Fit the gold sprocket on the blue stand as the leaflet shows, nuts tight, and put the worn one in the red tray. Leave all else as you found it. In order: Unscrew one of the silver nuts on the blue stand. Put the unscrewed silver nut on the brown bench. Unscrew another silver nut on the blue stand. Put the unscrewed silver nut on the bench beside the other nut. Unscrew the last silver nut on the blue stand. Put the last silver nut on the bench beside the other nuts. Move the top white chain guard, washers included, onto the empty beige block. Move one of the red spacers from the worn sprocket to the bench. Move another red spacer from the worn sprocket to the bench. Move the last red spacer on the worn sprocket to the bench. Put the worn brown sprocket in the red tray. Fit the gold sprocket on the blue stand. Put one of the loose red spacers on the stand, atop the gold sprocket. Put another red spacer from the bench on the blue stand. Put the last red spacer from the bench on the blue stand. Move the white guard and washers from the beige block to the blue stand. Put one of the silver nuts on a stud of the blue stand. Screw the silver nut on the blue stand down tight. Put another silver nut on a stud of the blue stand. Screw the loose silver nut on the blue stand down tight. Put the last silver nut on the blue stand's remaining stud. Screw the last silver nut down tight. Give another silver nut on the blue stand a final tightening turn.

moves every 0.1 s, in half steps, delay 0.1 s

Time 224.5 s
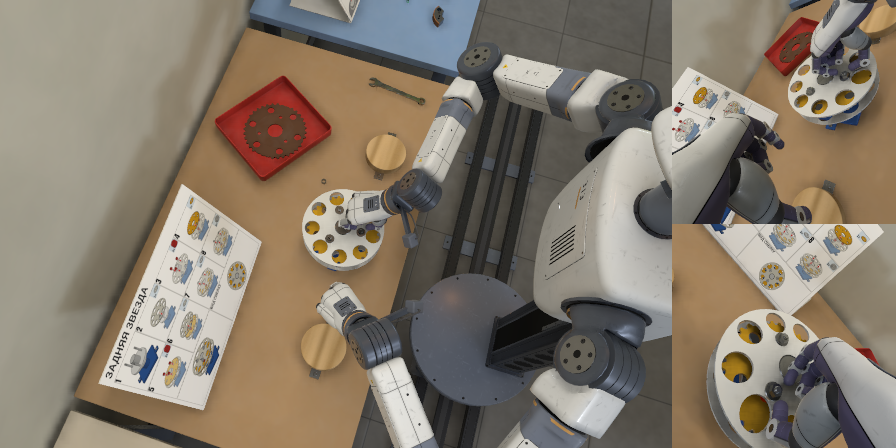C570 R526808361500600500400500501009t518530606i518564608m507544574r490540566l479539560e592754433 L516786307500600499553499415049t515497624i515409625m506456574r490460566l478461560e560746211

R500500436
R515498446t503500500
R520498472t509500500
R509500512t509500500
R502500532t502500500
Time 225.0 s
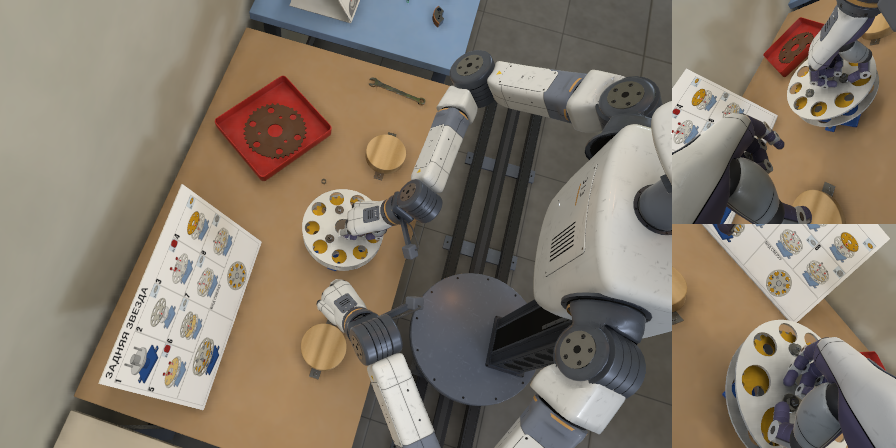C570 R528808353500600500400500501009t517530606i518564608m507544574r490540566l479539560e588756429 L516786306500600500553499415049t515497624i515409625m506456574r490460566l478461560e560746211

R501500524
R500500507t499500500
Rt499500500
hold
hold
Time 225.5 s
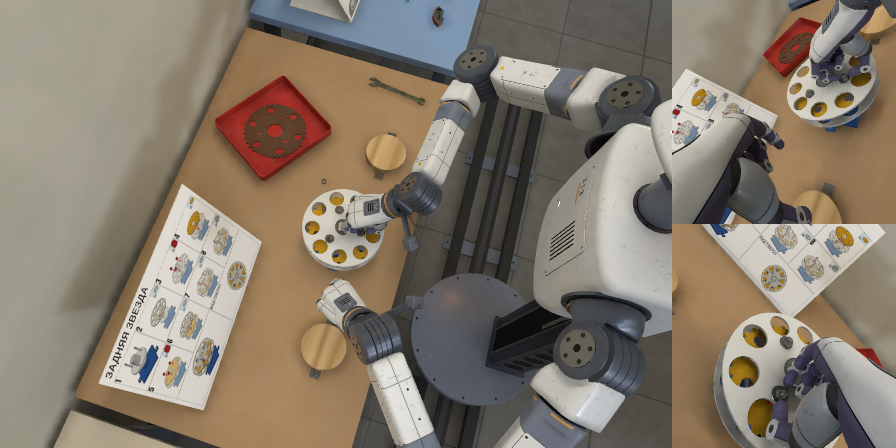C570 R528808357500600500400500501009t518530606i518564608m507544574r490540566l479539560e591756432 L516786307500600499553499415049t515497624i515409625m506456574r490460566l478461560e560746211

R501500503
R501500506
hold
hold
R500500500
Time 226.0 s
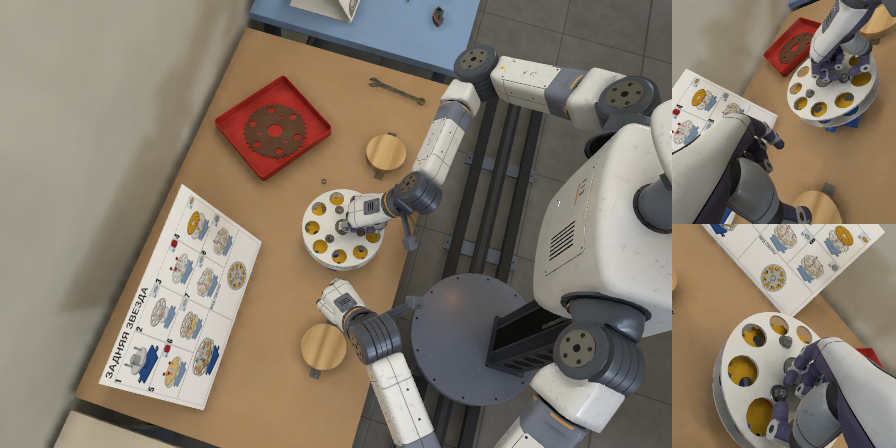C570 R528808357500600500400500501009t518530606i518564608m507544574r490540566l479539560e591755432 L516786307500600499553499415049t515497624i515409625m506456574r490460566l478461560e560746211

hold
hold
R512500481
R521500470
R517500503
